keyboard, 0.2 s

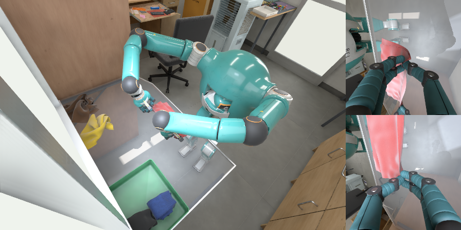R -43 693 590, 33 90 28, -69 43 -58, 0, tips 0 -6 144, 12 2 146, -12 2 146. L 90 692 437, 30 89 34, -68 45 -57, 0, tips 0 6 146, 12 -5 147, -12 -3 147. Base. Camera 1574, 9 78 62, 99 -12 0

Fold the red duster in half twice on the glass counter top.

R> a14 f4 s11 L> a13 f5 s11
